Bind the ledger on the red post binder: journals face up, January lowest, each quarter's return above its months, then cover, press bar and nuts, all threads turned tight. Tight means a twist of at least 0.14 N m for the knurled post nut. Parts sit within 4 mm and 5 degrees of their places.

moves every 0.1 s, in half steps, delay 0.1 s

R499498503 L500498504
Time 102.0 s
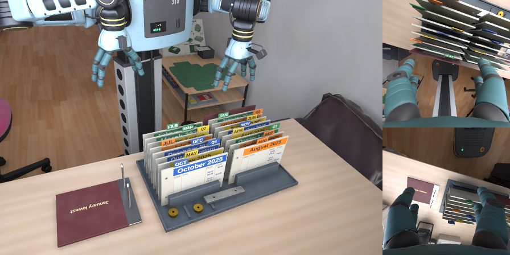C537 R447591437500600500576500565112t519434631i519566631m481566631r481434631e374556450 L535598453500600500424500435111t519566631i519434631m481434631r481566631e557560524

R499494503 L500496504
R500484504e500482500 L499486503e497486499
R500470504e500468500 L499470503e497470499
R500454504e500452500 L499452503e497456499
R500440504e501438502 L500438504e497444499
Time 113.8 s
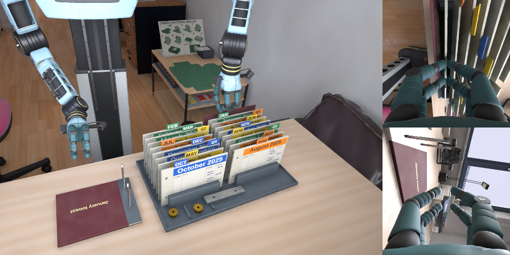C537 R420643408538509408516401497016t519484631i519516631m481516631r481484631e353595502 L531626453500600500543500410000t519509628i519493628m481493628r481507628e538534520

L498528501t500493498i500511496m500512495r500488495
Lt500499501i500502500m500502500r500498500
R498500501 L497514504t500502501i500497502m500498501r500501501
Lt500502501i500496502m500498501
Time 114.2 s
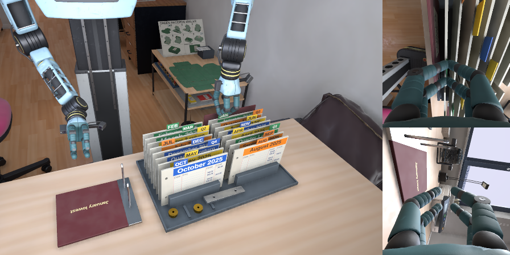C537 R420642408538509408516401498016t519484631i519516631m481516631r481484631e353595502 L531629453500600500543499410000t519507629i519498626m481496627r481505627e538536519

Li500497502
hold
R500500500
L501496497500500500500i500503500m500502500r500496500
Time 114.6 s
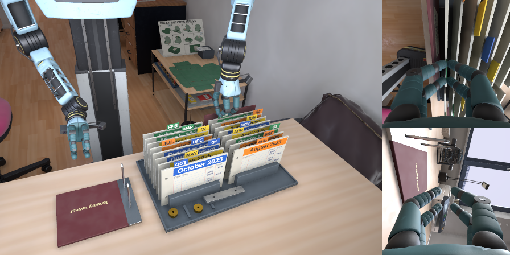C537 R420643408538509408516401497016t519484631i519516631m481516631r481484631e353595502 L531630453500600500543500410000t519509629i519493628m481493628r481508629e538536519

L499488498t500498499i500506498m500505499r500493498
Lt500497499i500507497m500507498r500492497
Lt500496499i500508496m500508497r500490496
Lt500495498i500509495m500509496r500489495
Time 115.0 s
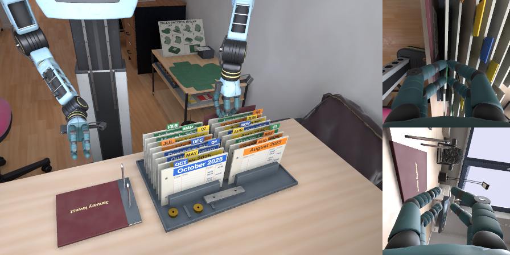C537 R420643408538509408516401497016t519484631i519516631m481516631r481484631e353595502 L531630453500600500543500410000t519509629i519494629m481494629r481508629e538536519

Lt500495498i500510495m500510495r500488494
Lt500494497i500512494m500511494r500487493
Lt500497499i500507497m500507497r500492496
Lt500499500i500501500m500501500r500499500
Lt500502500i500498500m500498500r500502500
Lt500502500i500498500m500498500r500502500
hold
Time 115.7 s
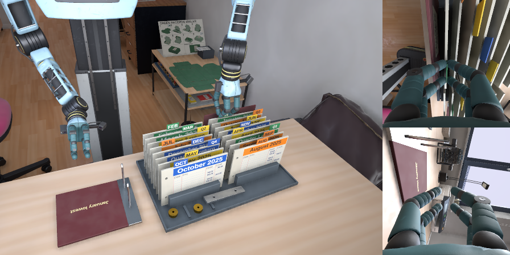C537 R420643408538509408516401497016t519484631i519516631m481516631r481484631e353595502 L531630453500600500543500410000t519509630i519493629m481493629r481509630e538536519

hold
hold
Lt500501501i500497501m500497501r500502501
Lt500502501i500496501m500496501r500503501
Lt500503501i500495501m500495501r500504501
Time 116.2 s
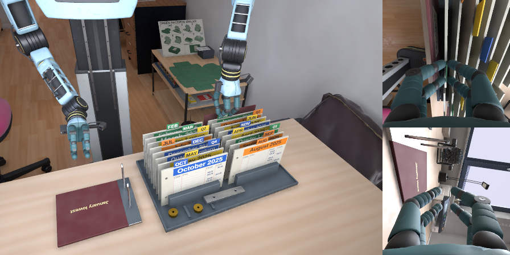C537 R420643408538509408516401497016t519484631i519516631m481516631r481484631e353595502 L531629453500600500543500410003t519511630i519491629m481491629r481510630e538536519

Li500496501m500496501r500503501
Li500497501
Li500498501
Lm500499501
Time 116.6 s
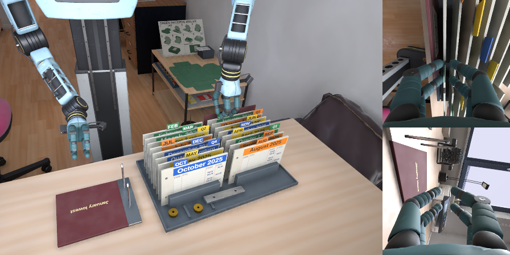C537 R420643408538509408516401497016t519484631i519516631m481516631r481484631e353595502 L531629453500600500543500410010t519513631i519487630m481487630r481513631e538536519

hold
Lt500501500r500501500
hold
Lt500502500i500498500m500498500r500502500
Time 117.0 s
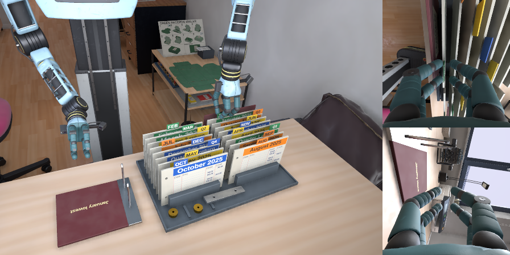C537 R420643408538509408516401497016t519484631i519516631m481516631r481484631e353595502 L531629453500600500543500410011t519514631i519486631m481486631r481514631e538536519

L497494504r500502500
L497488504
L497476504
L497464504
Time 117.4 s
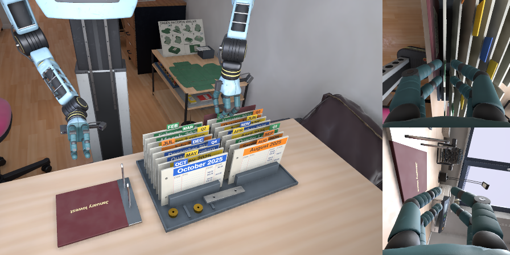C537 R420643408538509408516401497016t519484631i519516631m481516631r481484631e353595502 L531629453500600500543500410015t519516631i519484631m481484631r481516631e538536519

L496466502
hold
L498488501
hold
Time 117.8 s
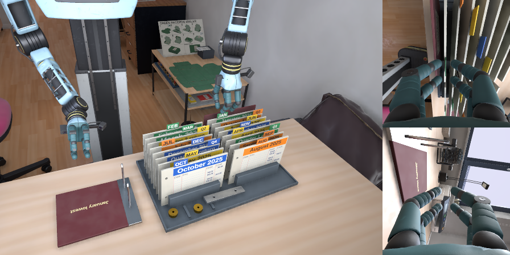C537 R420643408538509408516401497016t519484631i519516631m481516631r481484631e353595502 L531624453500600500543500410015t519516631i519484631m481484631r481516631e537534521

hold
hold
hold
hold
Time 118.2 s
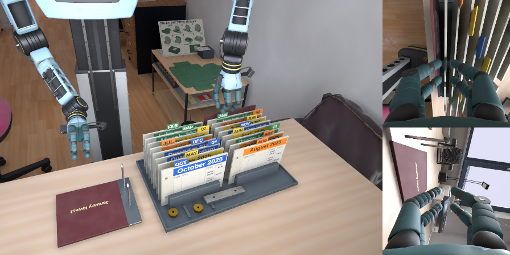C537 R420643408538509408516401497016t519484631i519516631m481516631r481484631e353595502 L531624453500600500543500410015t519516631i519484631m481484631r481516631e537534521

hold
hold
hold
L496510502t500499500i500503499m500504499r500497499
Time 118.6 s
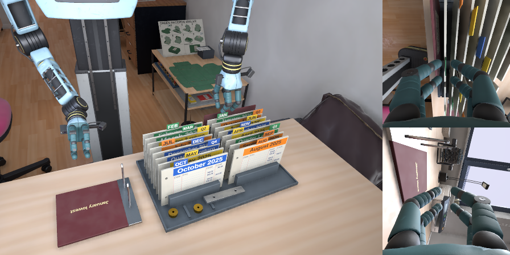C537 R420643408538509408516401497016t519484631i519516631m481516631r481484631e353595502 L531624453500600500543500410015t519516631i519484631m481484631r481516631e537534521

L494522501502502499500t500490497i500516494m500516494r500484494
L494536501t500498500i500504499m500504499r500496499
L494540501t500489496i500516493m500517493r500484493
L496532500t500502502i500496503m500496503r500504503
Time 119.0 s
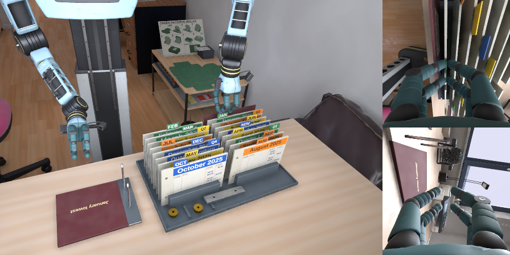C537 R420643408538509408516401497016t519484631i519516631m481516631r481484631e353595502 L531628453500600501542501409001t519510630i519493628m481492629r481508628e538535520

L496518502t500497499i500504499m500505499r500496499
Lt500501500i500500501m500501500r500499500
Lt500497499i500505499m500505498r500494498
Lt500497499i500505498m500506498r500493498
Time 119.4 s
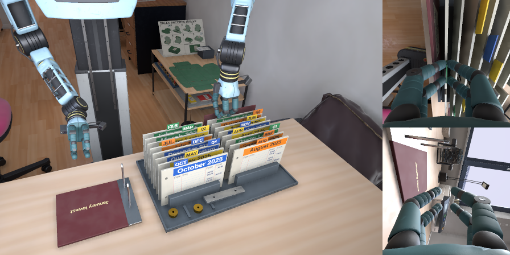C537 R420643408538509408516401497016t519484631i519516631m481516631r481484631e353595502 L530631453500600501542500409000t519509629i519493629m481493629r481508629e538537518

Lt500496499i500506498
Lt500497499i500505498
Lt500499500i500503499m500504499r500496499
R498488501t500495500i500505500m500505500r500495500 Lt500494498i500510495m500511495r500489495
R498470501 Lt500493497i500512494m500512494r500487494
R500450500499496498500 Lm500513493r500486493
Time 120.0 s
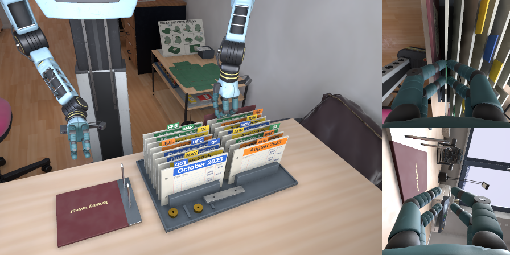C537 R420642408538509408516401497017t519483631i519517631m481516631r481483631e353595502 L530631453500600500542500409000t519508629i519494629m481494629r481508629e538537518

R502436499500494496500 Lt500492496i500513493m500514492r500485492
R503438496499488494500 Li500514493m500515492r500484492
R505452496498484490500 L498500501t500491496i500516492m500516492r500483491
R509462491498478486500 L498498501t500490495i500517491m500517491r500482490
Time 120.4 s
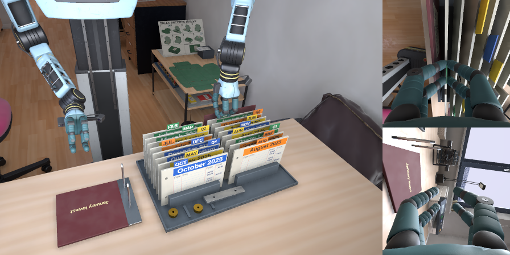C537 R421634408541508409515401498025t519479631i519521631m481521631r481479631e351593506 L530631453500600500542500409000t519507629i519494629m481494629r481507629e538537518

R513466490497472484500 L498494501i500518490m500518490r500481489
R518462487497466479500 L498476501t500489494i500518489m500519489r500480488
R520458486496460478500 L498444501t500488494i500519488m500520488r500479487
R522452485496454473500 L498402501i500520488m500521487r500478487
